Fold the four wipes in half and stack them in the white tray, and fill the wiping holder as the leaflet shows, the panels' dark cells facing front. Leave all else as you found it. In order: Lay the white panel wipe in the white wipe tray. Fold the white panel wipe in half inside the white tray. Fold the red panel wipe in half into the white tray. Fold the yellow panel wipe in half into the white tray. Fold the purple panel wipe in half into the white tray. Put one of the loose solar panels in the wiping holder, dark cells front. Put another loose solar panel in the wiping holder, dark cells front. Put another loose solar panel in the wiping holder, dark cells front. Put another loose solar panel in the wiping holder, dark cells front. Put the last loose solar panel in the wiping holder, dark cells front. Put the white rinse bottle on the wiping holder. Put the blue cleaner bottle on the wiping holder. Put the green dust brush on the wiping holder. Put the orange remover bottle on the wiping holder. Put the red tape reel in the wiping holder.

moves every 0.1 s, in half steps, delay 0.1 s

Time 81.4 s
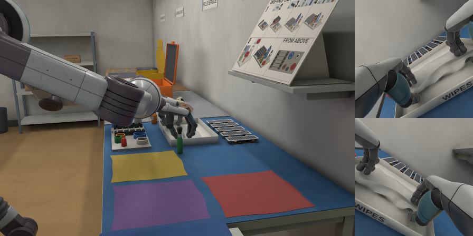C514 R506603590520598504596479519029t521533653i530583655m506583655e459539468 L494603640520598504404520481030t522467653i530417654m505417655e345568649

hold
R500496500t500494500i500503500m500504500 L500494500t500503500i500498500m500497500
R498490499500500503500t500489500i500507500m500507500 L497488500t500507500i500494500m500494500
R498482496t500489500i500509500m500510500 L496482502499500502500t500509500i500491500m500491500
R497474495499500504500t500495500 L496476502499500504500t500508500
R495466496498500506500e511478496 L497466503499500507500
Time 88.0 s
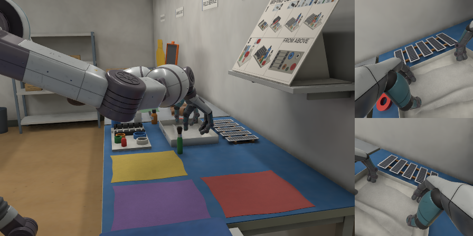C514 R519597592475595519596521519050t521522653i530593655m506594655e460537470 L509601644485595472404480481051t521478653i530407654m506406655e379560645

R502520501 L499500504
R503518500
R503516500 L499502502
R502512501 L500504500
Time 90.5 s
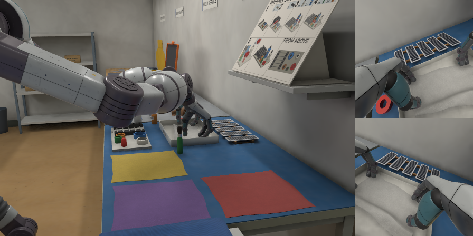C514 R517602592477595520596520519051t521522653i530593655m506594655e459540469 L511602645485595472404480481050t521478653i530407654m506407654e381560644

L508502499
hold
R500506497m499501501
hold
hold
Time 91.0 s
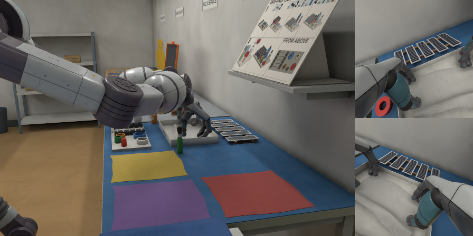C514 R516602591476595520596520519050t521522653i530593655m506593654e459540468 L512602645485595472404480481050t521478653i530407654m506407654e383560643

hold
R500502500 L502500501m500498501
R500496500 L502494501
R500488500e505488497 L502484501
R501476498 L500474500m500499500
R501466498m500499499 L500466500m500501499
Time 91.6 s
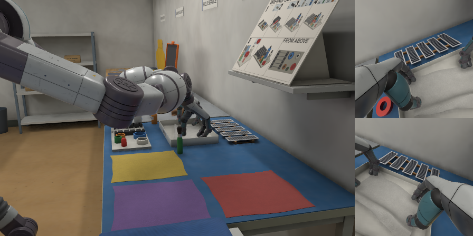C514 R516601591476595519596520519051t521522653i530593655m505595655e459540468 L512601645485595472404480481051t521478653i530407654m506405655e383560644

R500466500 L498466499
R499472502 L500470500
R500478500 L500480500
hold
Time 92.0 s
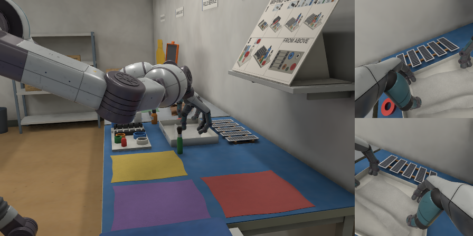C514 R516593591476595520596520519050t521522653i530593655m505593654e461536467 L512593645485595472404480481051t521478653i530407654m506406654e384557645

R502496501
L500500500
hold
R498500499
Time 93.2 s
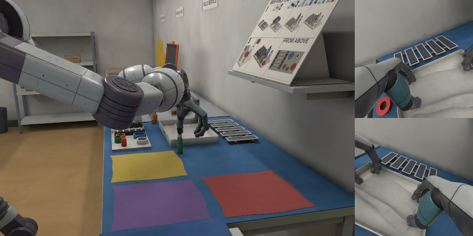C514 R512599587476595520596520519050t521522653i530593655m505593654e460540462 L512599641485595472404479481051t521478653i530407654m506406654e382561643

R494514495 L500512497
R498510499 L501510498
R500508500 L500508500
R500506500 L500506500
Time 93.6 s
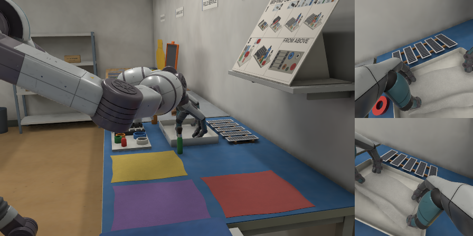C514 R511601587476595519596520519050t521522653i530593655m505593654e459541461 L511601641485595472404480481051t521478653i530407654m506406654e382561643

R500506500 L500506500
R500504500
Rm501500500
hold
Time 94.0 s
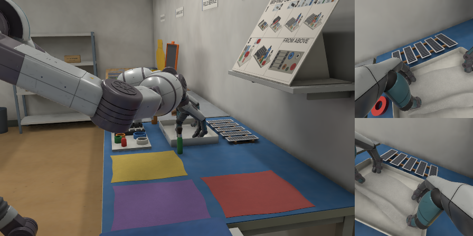C514 R511602587476595519596520519050t521522653i530593655m506593654e459541462 L512602641486595473404480481050t521478653i530407654m506407654e381561643

hold
R502502501 L497504500m500499501
R504502501m500501501 L494504501
R507502503 L492504501
R510502503 L490506502
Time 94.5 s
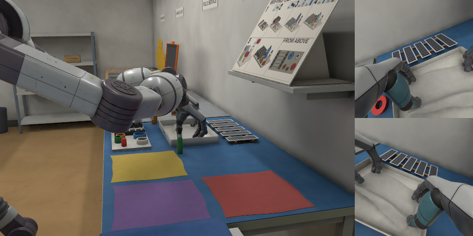C514 R511602587476595519596520519050t521522653i530593655m506592654e459541462 L511602641486595473404480481050t521478653i530407654m506407654e380562643

R512502504 L490506502
R512502504m499502501 L490504502
R509502505m499503501 L492504501
R509502505 L490506502m499498501
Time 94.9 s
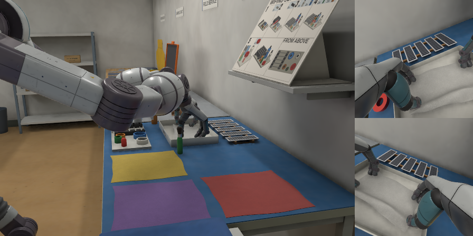C514 R513602587476595519596520519049t521522653i530593655m506592654e459541463 L509602641486595473404480481050t521478653i530407654m506407654e379562644

R510502503 L489506501
R510502503m500504501 L489504501
R512502504 L490506502
R512502504 L492506504
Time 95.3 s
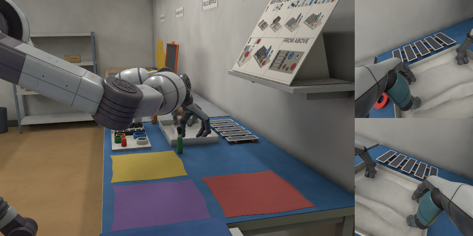C514 R515602588476595519596520519050t521522653i530593655m506593654e459541465 L507602641486595473404480481051t521478653i530407654m505407654e377562644

R509504502 L492506504m500498501
R507504501 L493506502
hold
Rm500504501
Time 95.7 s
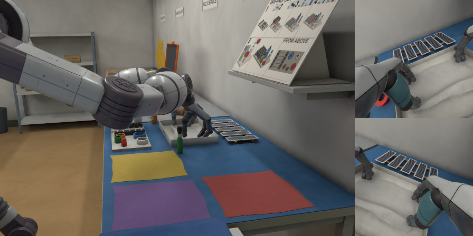C514 R517602588476595519596520519050t521522653i530593655m506593654e459540466 L506602642486595473404480481051t521478653i530407654m506407654e375562645

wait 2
R502500501 L498504499
R502498501 L500502500
R502494501502500501500 L500498500
R500490500 L500492500
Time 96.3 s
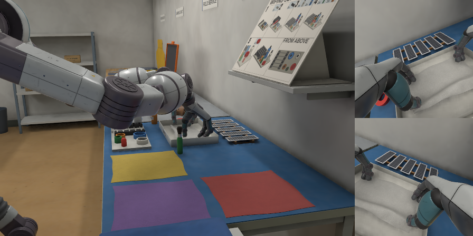C514 R517601589476595520596520519052t521522653i530593655m506596655e459540466 L506602642486595473404480481051t521478653i530407654m506406655e375562645

R496480502497500497500m500499500e507484498 L496480499503500500500
R492466504493500492500m500497499e512476502 L494466498508500496500
R485450506492498488500e512470504 L488450496513502493500m500501499
R479444506489498486500e512468507 L485442496518502491500
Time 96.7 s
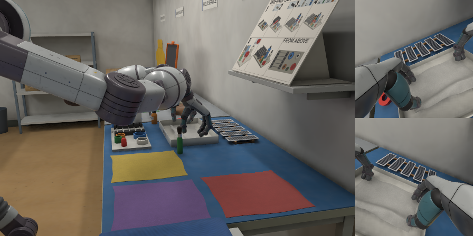C514 R515595589480597516597516519051t521522653i530593655m506594654e461536466 L504595641488597478403483480051t521478653i530407654m506405655e373561648

R481436508485498483500e516462513 L483436496519502489500
R481440508485498483500e515462517 L484440495518502491500
R482440509485498483500e513460519 L485438496518502491500
R482440509487498484500e512460520 L487440494518502491500
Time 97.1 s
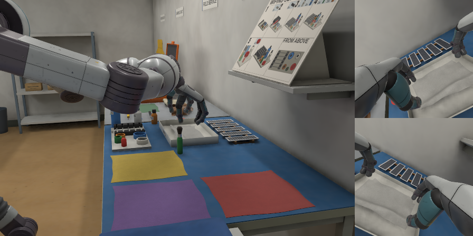C514 R512581590493600507598506519050t521522653i530593655m506594654e464528468 L502581641495600492402494480051t521478653i530407654m506406654e369557652

R482454506487498487500e509468518 L487454497515502491500
R488466506492498491500 L491464498511502493500
R495482503495500496500 L496482499
hold
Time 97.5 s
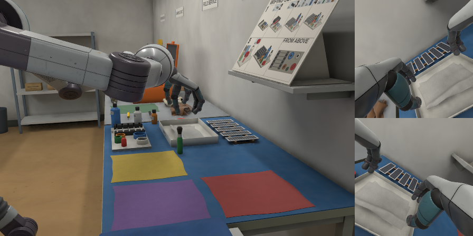C514 R510574591500600501598500520050t521522653i530593655m506594654e465524470 L500573641500600500402500480051t521478653i530407654m506406654e366555654

L501502498
hold
R501498498t500498500i500502500m500502500 L500498497t500502500i500498500m500498500
R504496485t500495500i500505500m500505500 L504496485t500505500i500495500m500495500
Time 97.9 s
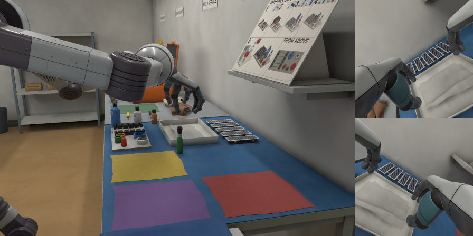C514 R510574591500600500598500519051t521522653i530593655m506594654e466523471 L500573641500600500402500481052t521478653i530407654m506406654e366555654

R511492470 L511492470
R519488451 L519488451
R523484439e507488444 L525484438t500501500
R527484432e508486437 L527484432
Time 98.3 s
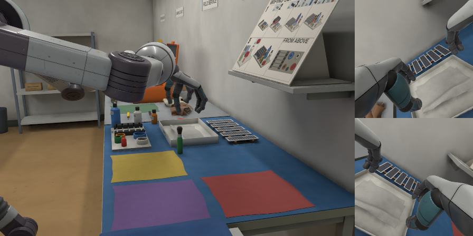C514 R513571582500600500598500519060t521518653i530597655m506598654e467522462 L503571632500600500402500481060t521482653i530402654m506401654e372557651

R527482432e505488437 L525482430
R524486432e502492437 L525484430
R526482433e501490439 L525482430
R525486428e497492433 L525488425
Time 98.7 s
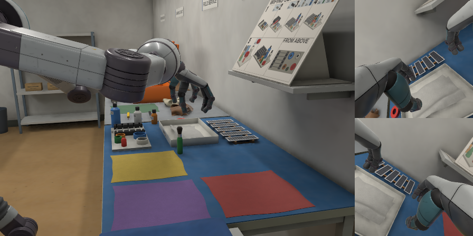C514 R519567567500600500598500520060t521518653i530598655m506599654e467520449 L509568617500600500402500480060t521482653i530402654m506401654e382559645

R524492419e495494427 L525490418
R525496409e490494420 L525496409e550508461
R524502401e485496413 L522500402
R525500399e481496412 L524500401
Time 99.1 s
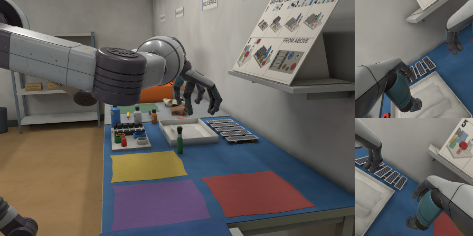C514 R524566549500600500598500519060t521518653i530598655m506599654e465518432 L514566598500600500402500480060t521482653i530402654m506401654e393560636

R522502400e480496414 L522502400
R524502401e477496417 L522504400
R524500401e473492419 L524500401
R525500399e470492422 L524500401
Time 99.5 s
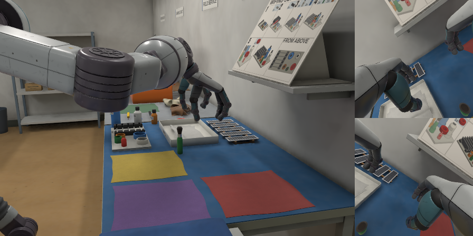C514 R529566527500600500598500519060t521518653i530598655m506599654e460518414 L519567577500600500402500480060t521482653i530402654m506401654e403563624

R522502400e469492424 L522502400
R522504400e467492427 L522504400
R525502399e464490430 L524500401
R525500399500500500500e464488433 L525500399
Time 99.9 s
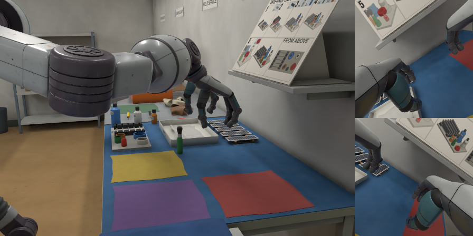C514 R534567506500600500598500520060t521518653i530598655m506599654e453516398 L524566556500600500402500480060t521482653i530402654m506401654e413563611

R524504401e463488434 L522504400
R524502401 L522502400
R525500402 L524500401e538488433
R525512409 L525512409e538476456
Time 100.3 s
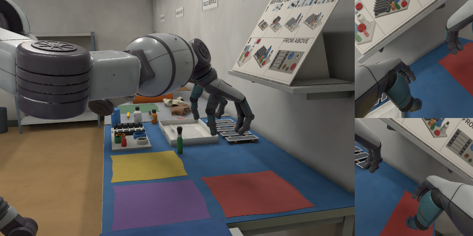C514 R538567487500600500598500520060t521518653i530598655m506599654e447514388 L528567537500600500402500480060t521482653i530402654m506401654e420563599

R527522422 L526520423e534474468
R529536439 L528536440e520488465
R532544448 L529546449e513502459
R531550453 L532550451e510506456
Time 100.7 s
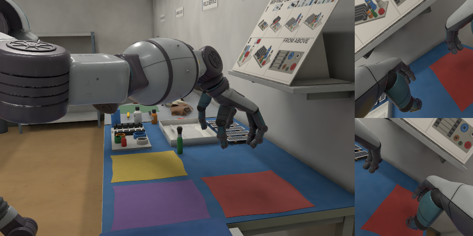C514 R545574471500600500598500520060t521518653i530598655m506599654e441514380 L534574520499600500402500480060t521482653i530402654m506401654e428559588

R531550453 L532550451e508506455
R532546451500500497500 L531548453e508502455
R532548451 L531548453500500497500e508500455
R532550451 L531550453e509500454
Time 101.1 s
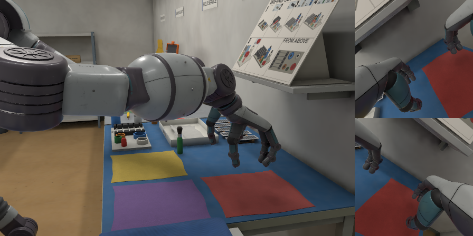C514 R550583461500600500598500520060t521518653i530598655m506599654e440516379 L540583511499600500402499481060t521482653i530402654m506401654e429559580

R533548452501500498500 L531548453
R531548453 L531548453
R529548454 L531548453
R526538462 L526540462e514484467
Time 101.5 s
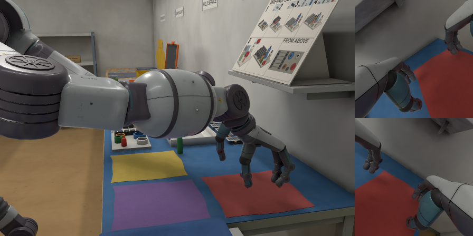C514 R558595450500600500598500520060t521518653i530598655m506599654e439520380 L548595499500600500402500481060t521482653i530402654m506401654e432558566

R519526474 L519530474e516476490
R509514486 L509514489e512484502
Le502496504
hold
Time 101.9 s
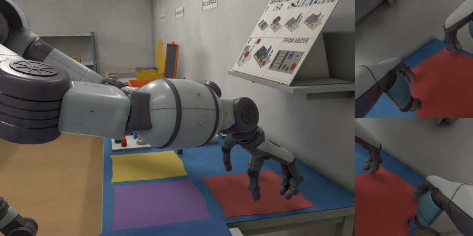C514 R560599447500600500598500520060t521518653i530598655m506599654e439522381 L550599495500600501402500481060t521482653i530402654m506401654e435554565

hold
R498506499 L500508500e502498504
R498512499 L503514500e505494507
R498520499 L504518501e505492507
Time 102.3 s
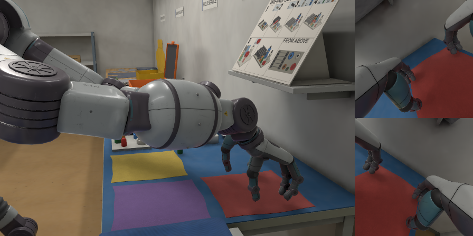C514 R560599446500600500598499520060t521518653i530598655m506599654e439522381 L550599495501600500402501481060t521482653i530402654m506401654e435554565

R500522500 L502520501e505492507
R500522500 L502520501e502496504
R500518500 L502518501
R498514499 L500514500
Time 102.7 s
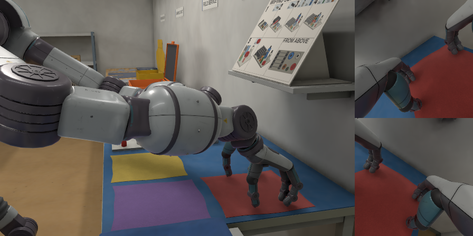C514 R560604446500600500598500520060t521518653i530598655m506599654e439524382 L551604496501600500402501481060t521482653i530402654m506401654e435553566

R500508500 L500510500
R499506502 L500506500
R499506502 L500506500
hold
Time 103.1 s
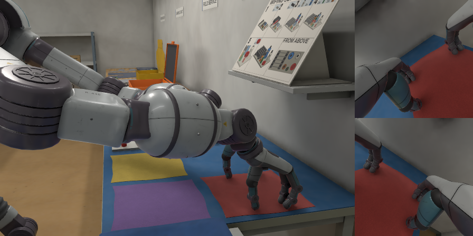C514 R560605446501600500598499520060t521517653i530598655m506599654e439524382 L551605496501600500402501481060t521482653i530402654m506402654e435553566

Rt501500500
R500506500500500500500
hold
Rt501503500i500498500m500498500 Lt500498500i500501501m500501501
Rt500506500i500495500m500495500 Lt500494500i500505500m500505500
Rt500509500i500491500m500492500 Lt500491500i500508500m500508500
Rt500512500i500490500m500489500 Lt500489500i500510500m500511500
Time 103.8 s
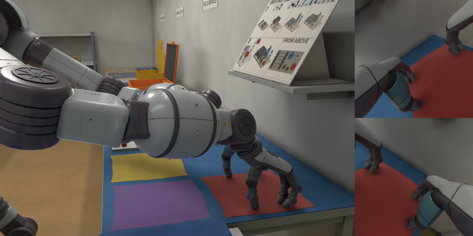C514 R560605446501600500598499520057t521519653i530594655m506597654e439524382 L551605496501600500402501481056t521480653i530405655m505403654e435553566

Rt501512500i500489500m500488500 L500506500t500488500i500511500m500512500
Rt501511500i500494500m500489500 Lt500488500i500506500m500510500
Rt501510500i500493500m500496500 Lt500494500i500507500m500505500
Rt500505499m500497500 Lt501493499m500503500
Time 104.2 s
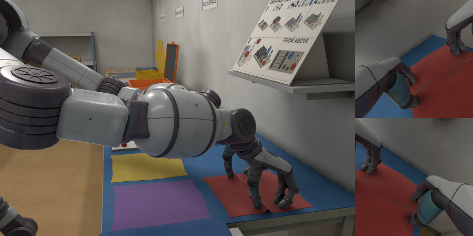C514 R560605446501600500598499520036t521528654i530585655m506583654e439524382 L550605495500600500402500481037t521473654i530415655m506417655e435553566

Rt500507499 Lt501495499i500502500m500501500
R504506501t500506499i500497499 Lt501492498i500504498m500503499
Rt501509498i499495498m500498499 Lt501490498i500506498m500504499
Rt501511498i499494498m500497499
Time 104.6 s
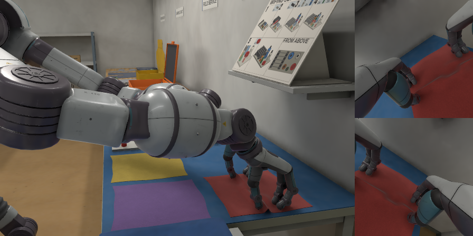C514 R560605446500600500598500520029t521531653i530580655m506581654e439524382 L550605495501600500402501481028t522468653i530419654m506420654e435553566

hold
Ri500498500 Lt500495499i500502500
Ri500499500m500498500 Lm500501500
hold
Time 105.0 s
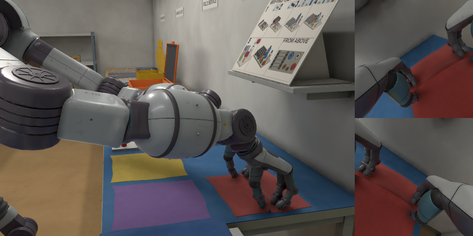C514 R560605446501600500598499520017t522539652i529575653m506579653e439525382 L550605495500600500402500481019t522462652i530424653m506422654e435553566

Rt500501500 Lt500498500
Rt500499501i500500501 Lt500500501i500499500
Rt500498501i500501501 Lt500501501i500499501
hold
Lm500501501
Rm500499501
R500504500499500502500t499497501 L502506501500498503500
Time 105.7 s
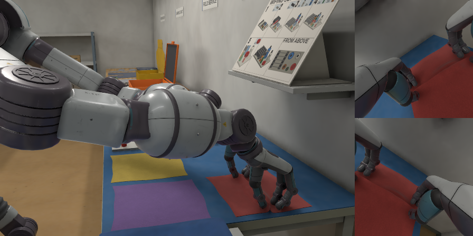C514 R560605446501600500598499520016t522540652i529575654m506577654e439524382 L551605495501600500402501481017t522461653i530424654m506423654e435553566

R503504500499500507500 L503506500499498507500t499501500m500501500e510484498
R503506500498500509500 L503506500499500507500
R503506500t500497500i500505500m500504500 L502506501
Rm500505500
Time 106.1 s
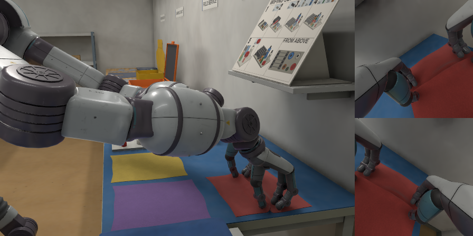C514 R560605447497600499598503520019t521537653i529576654m506577654e441524384 L551605495497600500402497480017t521462653i530425654m506424654e437551565

Ri501506501m500506501
Ri501506501
Ri501506501m500505501 Lt500503501i500494501m500495500
Ri500506501m500504501 Li500493501m500494500
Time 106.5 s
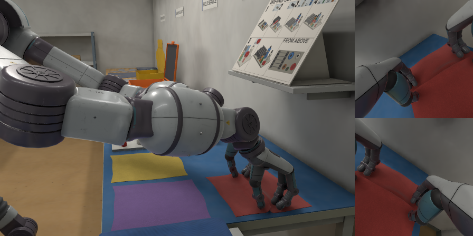C514 R560605446497600499598503520024t521535653i530578654m506580653e440524384 L551605495498600500402498480018t521462653i530424654m506423654e437551565

Ri500506502m500504502 Li500492501m500494500
Rt500504500i500500501m500499501 Lt500495500i500501501m500504500
Rt500505500i500498501m500497501 Lt500493500m500504501
Ri500496500m500496500 Lt500493500i500503501
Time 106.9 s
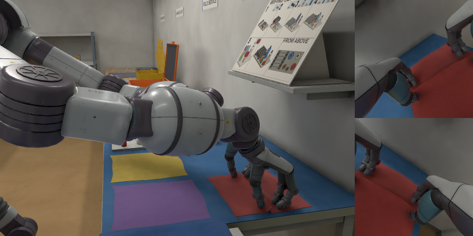C514 R560605446497600499598503520021t521538653i530579655m506580654e440524384 L551605495498600500402497480017t521460654i530424654m506422655e437551565

Rt500504500i500495500m500496500 Lt500494500i500504500m500505500
Rt500504500i500495500m500495500 Lt500494500i500505500m500506500
Ri500495500 Lt500494500i500506500m500506500
Rt500504500i500493499m500495500 Lt500493499i500501499m500506499
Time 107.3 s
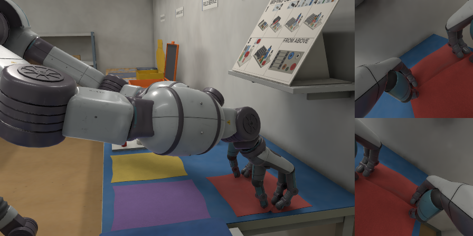C514 R561605447497600499598503520012t522543653i530576655m506574654e441524384 L551605495498600500402498480006t521454654i530427655m506428655e437551565

Rt500504500i500492499m500495500 Lt500493499i500500499m500506499
Rt500504500i500492499m500495500 Lt500494499m500506500
Rt500504500i500492499m500495500 Lt500498499m500505500
Rt500504500i500492499m500495500 Lm500505500
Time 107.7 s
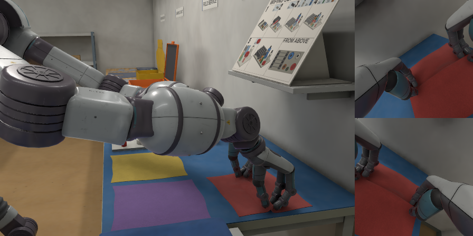C514 R560605447498600500598502520004t522546653i530572656m506569654e441524384 L550605495497600500402497480000t521450654i530427655m506434655e437551565

Rt500505500i500491499m500495500 Lt500496499i500501500m500500499
Rt500507499i500490498m500494499 Lt501492498i500503499m500500499
Rt500504499i499492498m500498499 Lt501489497i500505498m500501499
Rt500509497i499492497m500496498
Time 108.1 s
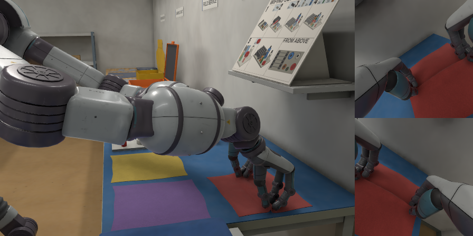C514 R560605447497600499598503520000t522546655i531567656m506565655e441524384 L550605495497600500402497480000t521448653i530430654m505436654e437551565

Rt501512496i499490496m500495498
Rt501513496i499490496
hold
Rm501496498
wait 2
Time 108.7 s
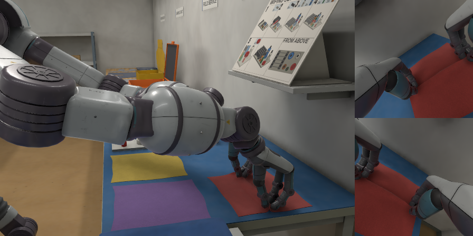C514 R560605447497600499598503520000t521547654i530567656m506565655e441524384 L550605495497600500402497480000t521446653i530431653m505436654e437551565

R500504497 L504504501
R500502497 L503500503
R503496497500500500500i500490497 L502494501
R503490497 L500488500i500502500
R501484498501500498500e499488494 L501484498500500497500
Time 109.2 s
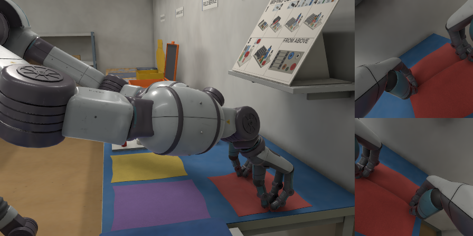C514 R560605447497600499598503520000t521547654i530566656m506565655e440524383 L551605496497600500402497480000t522445652i530430653m505437654e437551566

R500482500e499486494 L500484500
R497480500500500497500 L497482500
R497480500 L496476499
R497474497 L496472499501500498500
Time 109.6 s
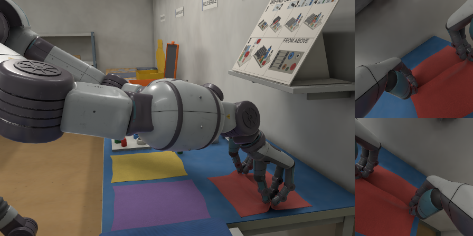C514 R560600446499600500598501520000t521546654i530566656m506564655e440521382 L550600495498600500402498480000t522445652i530430654m505437654e437550567

R497468497 L496468499
R496464499 L494466501e507488511
R496464499 L494466501e508486512
R496464499501500498500 L496466499500500500500t500499500i500499500m501500500
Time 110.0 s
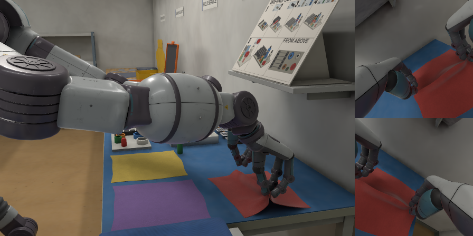C514 R559593446499600500598501520000t521547654i530566656m506564655e439518379 L550593495499600500402499480000t522445652i530430654m505437654e438548569

R496466499 L496468499
R497466497 L496464499t500499500
R496468499 L496466499500500500500
R497472500 L496474499
